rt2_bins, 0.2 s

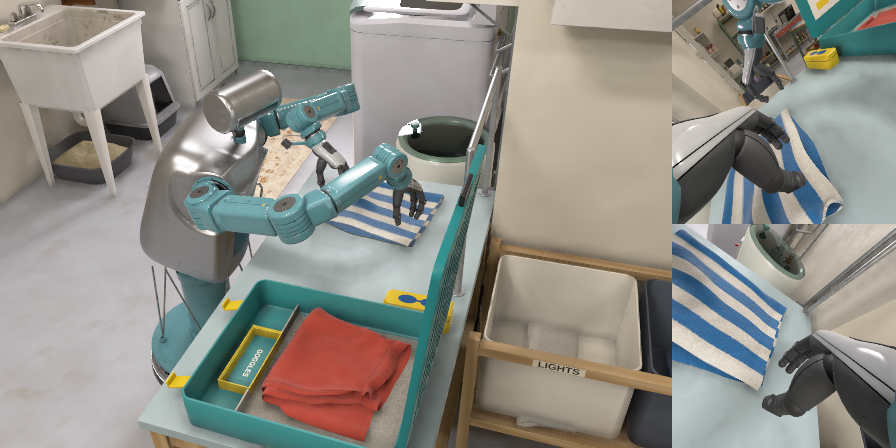R 674 -148 903, -4 -14 -99, 58 80 -14, 49, tips 15 15 125, 21 79 125, 4 79 125. L 460 -39 910, 1 -15 -99, -94 34 -7, 49, tips 15 -15 124, 21 -79 125, 4 -79 125. Base. Camera 733 -1589 1893, -14 81 -57, 99 15 -4

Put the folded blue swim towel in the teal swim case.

0 129 130 128 133 125 110 122 128 128 128 128 128 128 128 128 128 146 137 131 131 129 127 122 128 128 128 128 128 128 128 128 128 128 128 128
